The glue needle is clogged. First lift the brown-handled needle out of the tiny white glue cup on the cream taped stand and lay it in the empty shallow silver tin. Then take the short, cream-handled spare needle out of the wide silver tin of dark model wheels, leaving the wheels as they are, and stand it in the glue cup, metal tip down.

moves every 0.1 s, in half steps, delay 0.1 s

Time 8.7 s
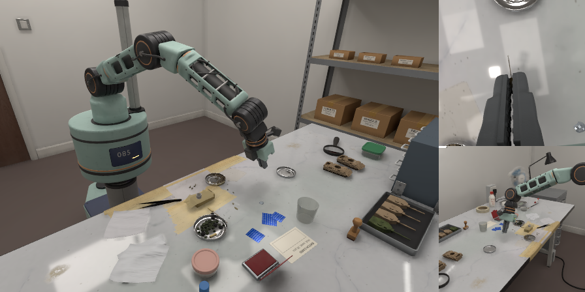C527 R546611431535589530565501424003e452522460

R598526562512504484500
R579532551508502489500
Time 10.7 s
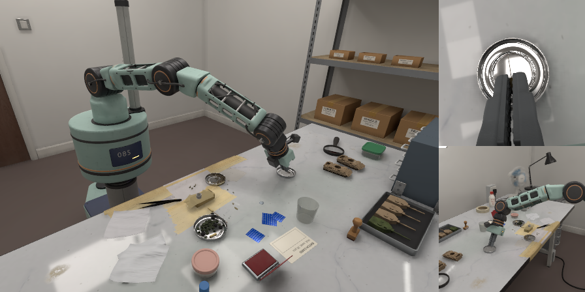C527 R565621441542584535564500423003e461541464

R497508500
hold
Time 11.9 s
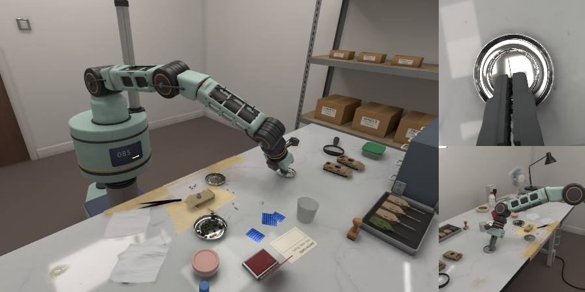C527 R564623442542584535564500423010e461542464

hold
hold
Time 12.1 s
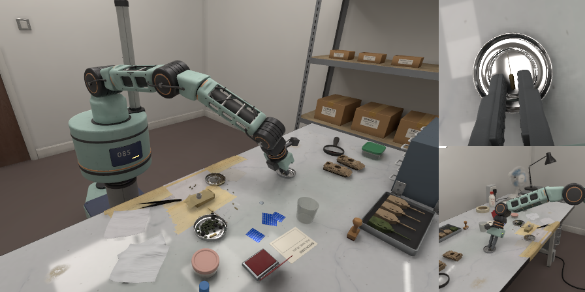C527 R564623441542584535564500423011e461542464

hold
R500498500
R500496500
R498480499
R493460492
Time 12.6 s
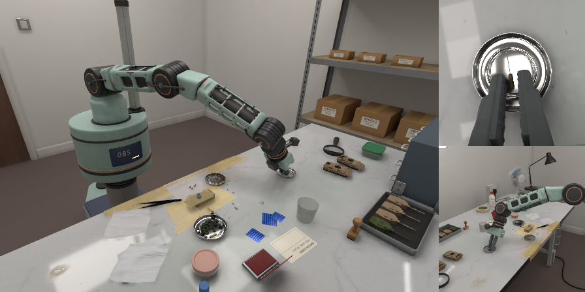C527 R564622441542584535564500423011e460542464

R472450467500502500500
R447452436498504499500
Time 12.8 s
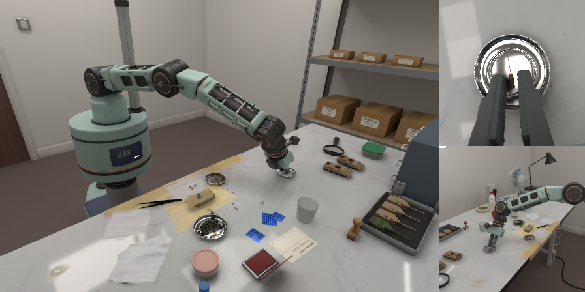C527 R564619441542584535564500423011e459539463

R420464406497504498500
R403470386497504498500
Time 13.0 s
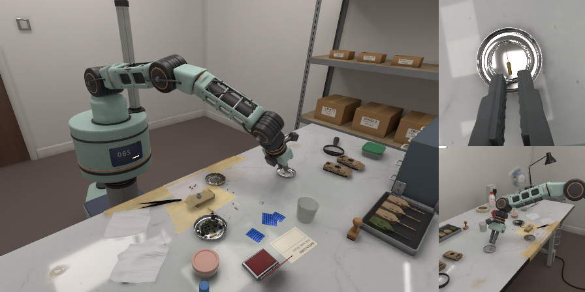C527 R559616435543584534563499422011e455533460

R392474376497504498500
R389478371497506498500
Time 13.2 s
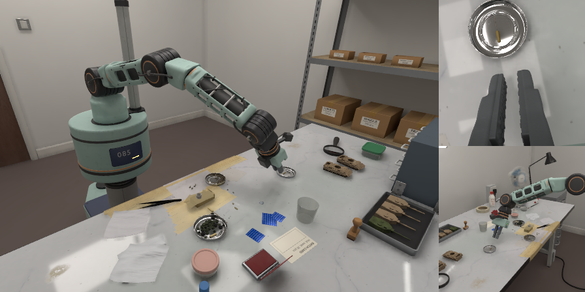C527 R551613425544584532562498422011e450529454

R389482371495506496500
R389486371495506496500
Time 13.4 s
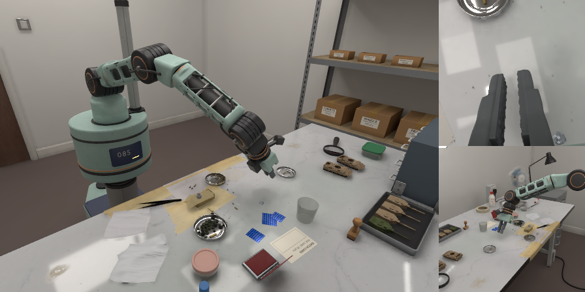C527 R541611415545584531561496421011e443526450

R390494369495504496500
R388496368497504498500
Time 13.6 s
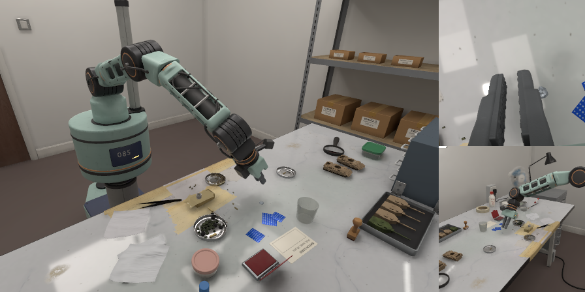C527 R532611404547584529559495420011e438525445

R388502368497506498500
R390504372497506498500
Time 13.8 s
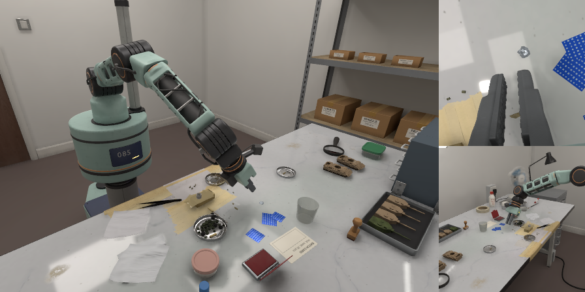C527 R523611393548584528558493419011e433527440

R395508383495504496500
R402512393495504496500
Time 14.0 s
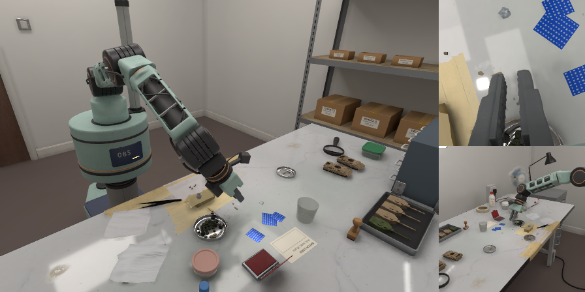C527 R514611383549583526557492418011e428530436

R416520406
R430528419
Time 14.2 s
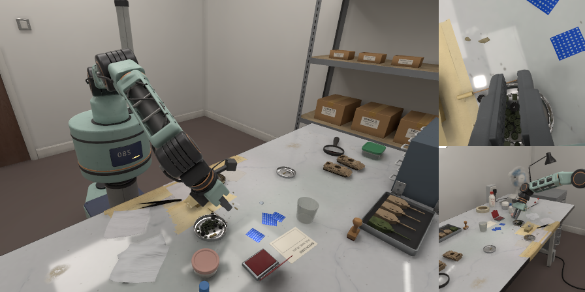C527 R506612375550583524556491418011e424534433

R451530439
R465526457
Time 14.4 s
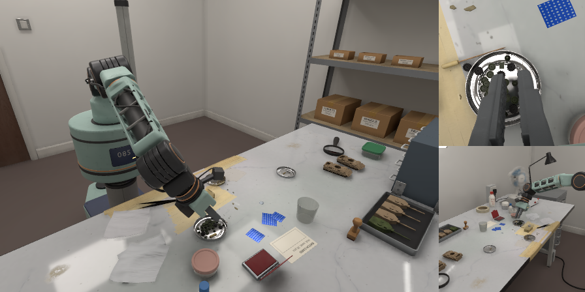C527 R500615368550583524556490417011e422540431

R479516477
R494508491
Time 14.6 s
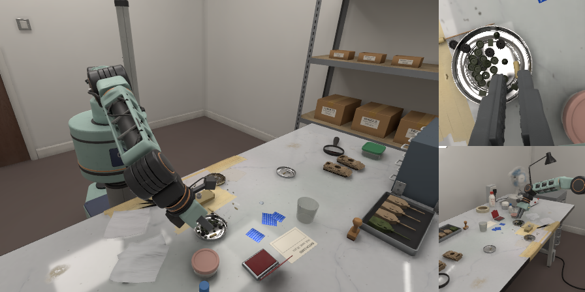C527 R496617364550583524555490417011e421544429

R502502501
hold
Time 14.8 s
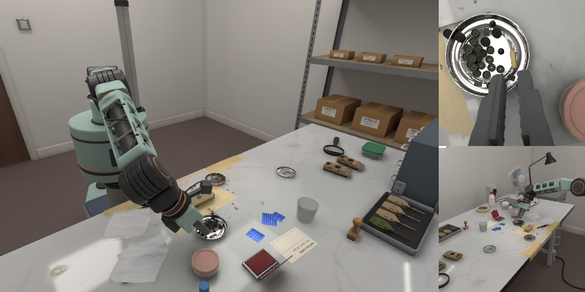C527 R496617363550583524555490417011e421545429

R503498502
hold
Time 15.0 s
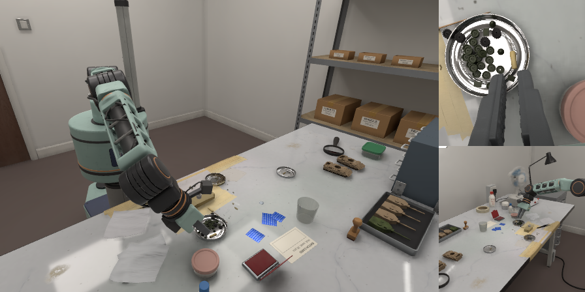C527 R496617364550583524555490417011e421545429

hold
hold
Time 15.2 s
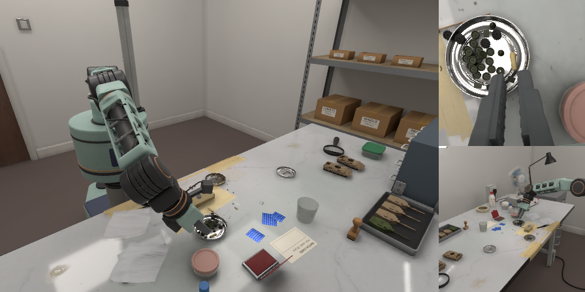C527 R496617364550583524556490417011e421545429

R513502509500502500500
R524504518
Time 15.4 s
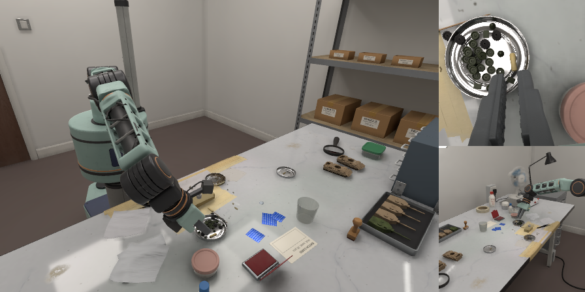C527 R496617364550583524556490417011e421545430

R533508522500504500500
R529514519
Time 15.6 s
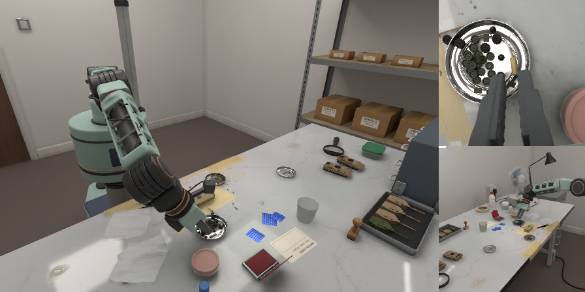C527 R500618366550583523555490417011e423544430

R520518510
R509522504
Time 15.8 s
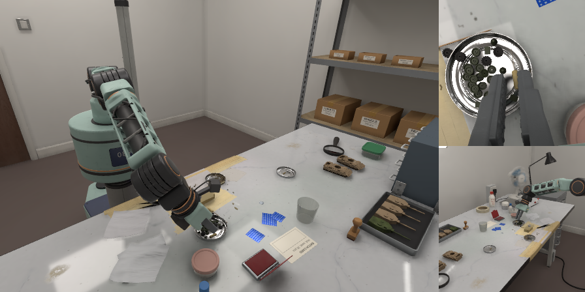C527 R501619367550583523554490416011e424544431

R504520501
R501518498
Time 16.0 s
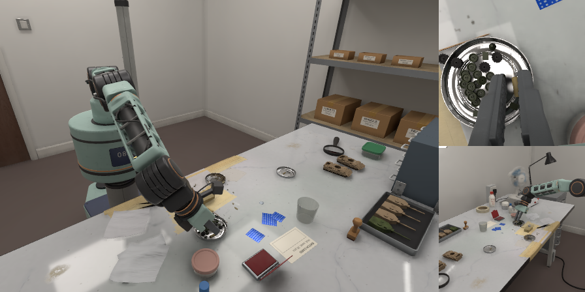C527 R502621367550583523554490416011e424546431

R501512498
hold
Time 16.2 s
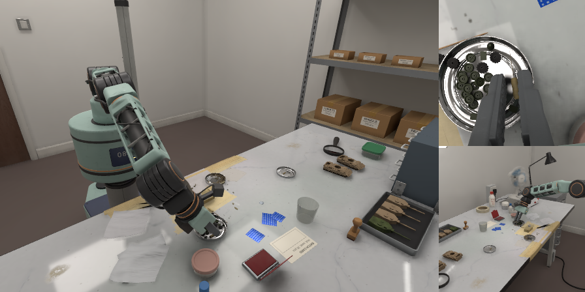C527 R503623367550583523554490416011e425548431

hold
hold
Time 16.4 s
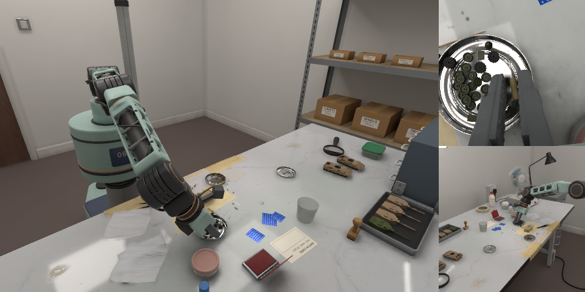C527 R503623367550583523554490416011e425548431

R502502501500500500489
R499502502
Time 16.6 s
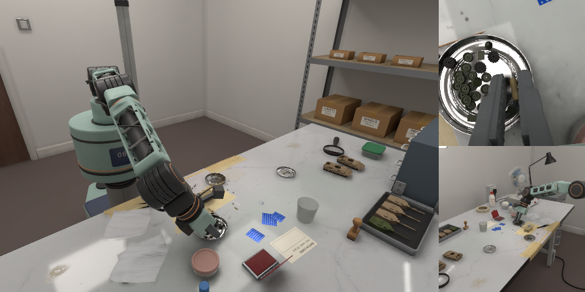C527 R503623366550583523554490416010e425548430

hold
hold
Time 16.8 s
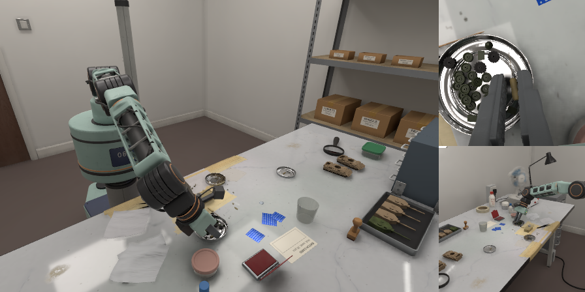C527 R502623366551583523554490416010e424548430

R502502504
R505500504
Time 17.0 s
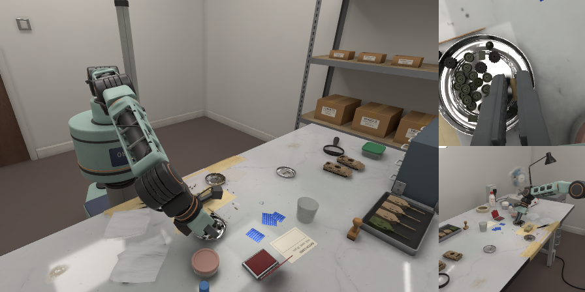C527 R502623366551583523554490416005e424548430

R505500504
hold
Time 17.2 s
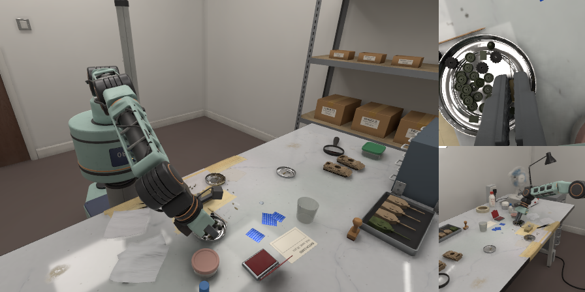C527 R502623367551583523554490416005e425548431

hold
hold
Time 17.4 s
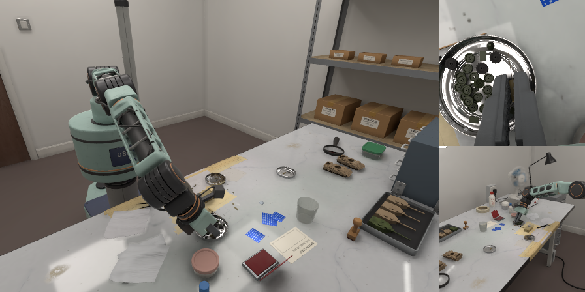C527 R503623367550583523554490417005e425548431

R497500498
hold
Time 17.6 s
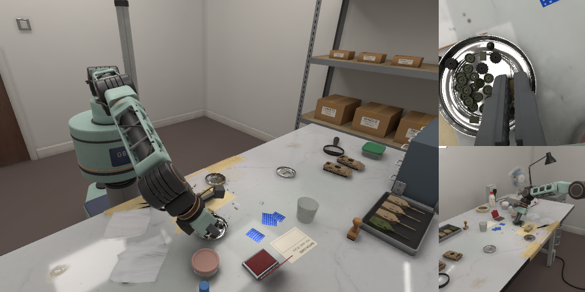C527 R503623367550583523554490416005e425548431

hold
hold
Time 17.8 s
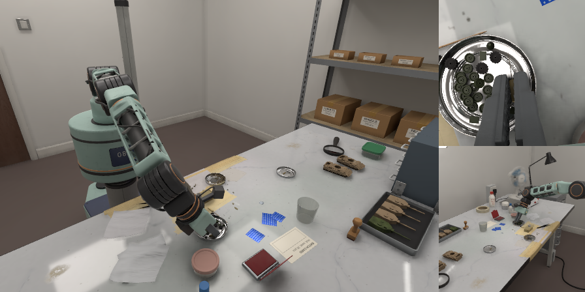C527 R503623367551583523554490416005e425548431

R500500500
hold
R500496500
R500480500499500502500
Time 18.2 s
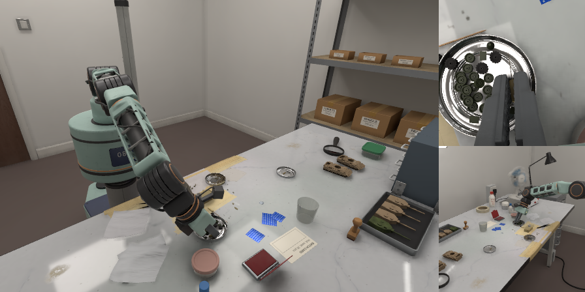C527 R502623367551583523554490416005e425548431

R498460503498500503500
R487446518492500514500
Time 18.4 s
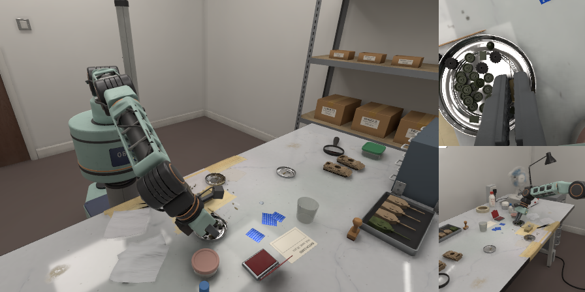C527 R502622367550583523554490416005e425546431

R470446535487502528500e503370532
R449456559478502546500
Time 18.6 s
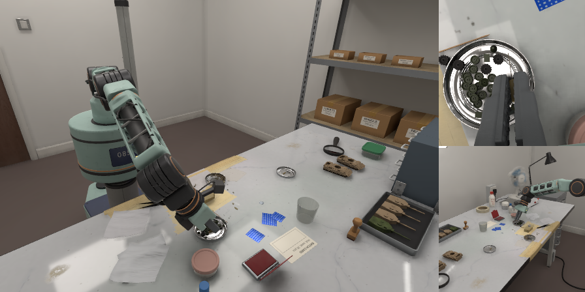C527 R501617369545587520554491416005e425536433

R429464577471502560500
R418468588465502568500
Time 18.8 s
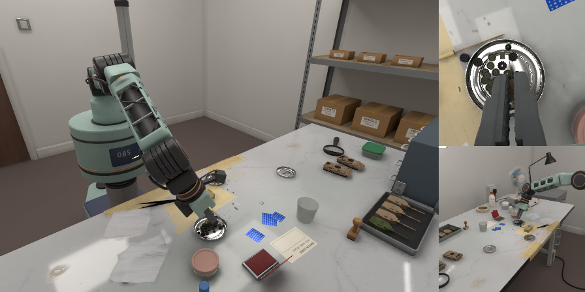C527 R496614375531594513555494417005e427522439

R412466589463504570500
R420470582466504567500
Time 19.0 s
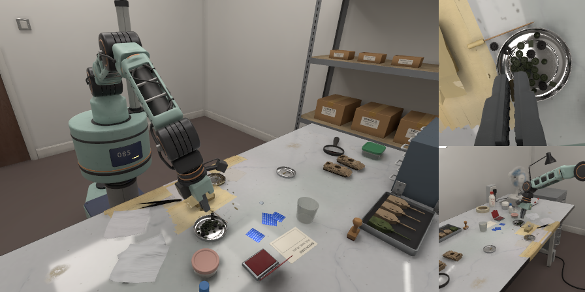C527 R491612381517598506555495417005e433510449

R435480571470504557500
R461498553480502540500
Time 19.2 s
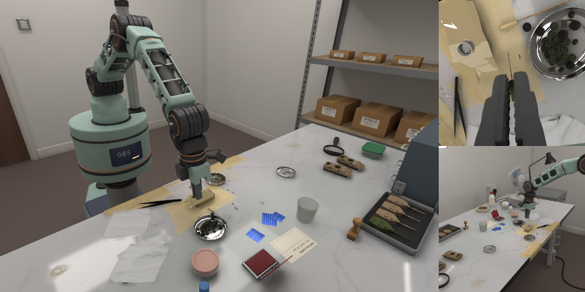C527 R484610388498600497555498416005e438503459

R483512533488502523500
R497514515
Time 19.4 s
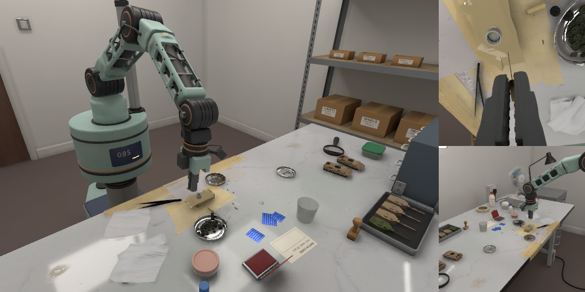C527 R481609392487599491554499416005e442502464

hold
R500502503
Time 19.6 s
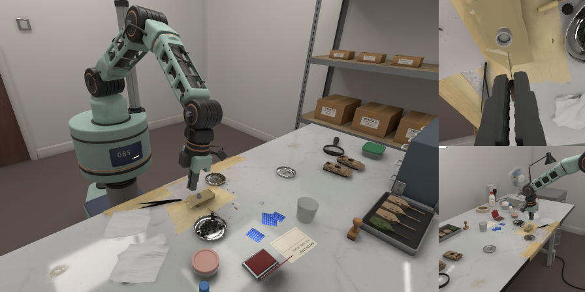C527 R481611393484598490554500416005e443503465

hold
hold
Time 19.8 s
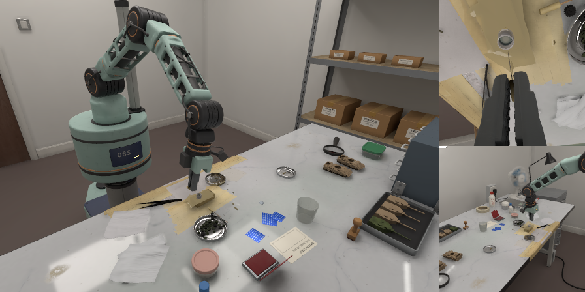C527 R481611393484598490554500416005e443503465

hold
hold
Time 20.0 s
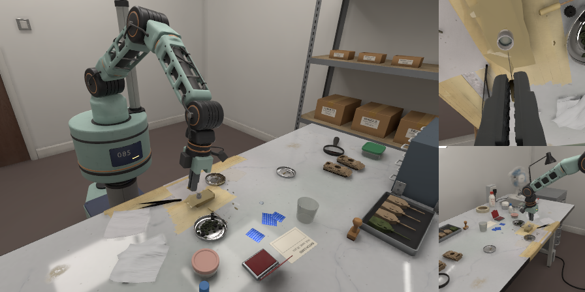C527 R481611393484598490554500416005e443503465

hold
R500500503
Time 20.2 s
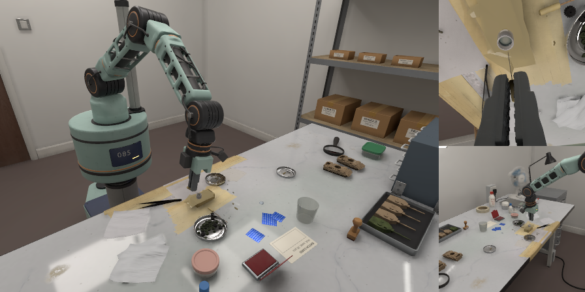C527 R482611393484598490554500416005e443503465

hold
R500500503
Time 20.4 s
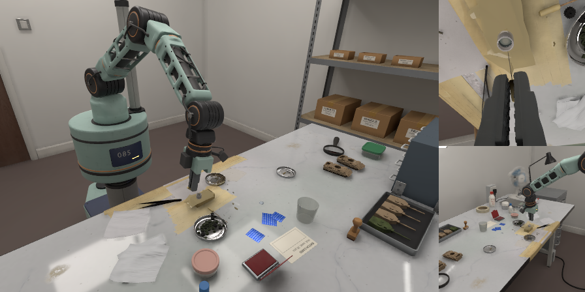C527 R482611394484598490554500416005e443503465

hold
R497498500
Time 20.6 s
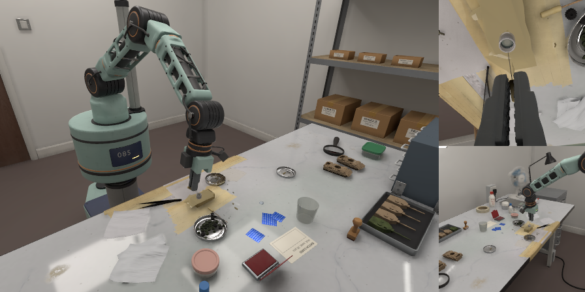C527 R482611394484598490554500416005e444503465

hold
hold
R503506502
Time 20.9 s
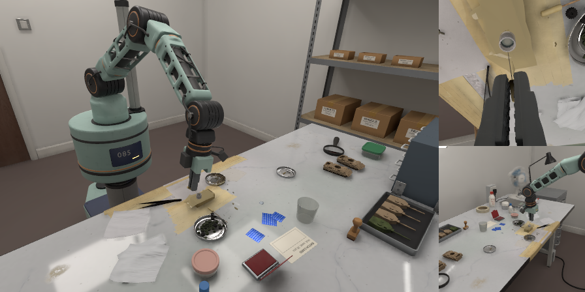C527 R481611394484598490554500416005e443503465

R506512505
R510516507
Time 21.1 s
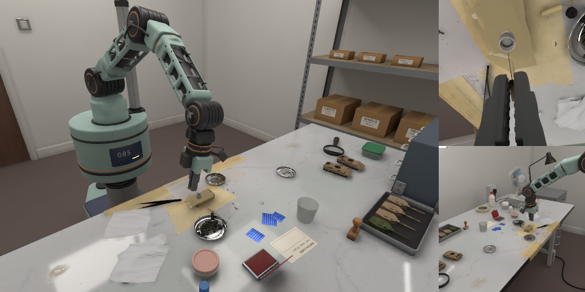C527 R482612394484598490554500416005e444503465

R510516507
R507516508
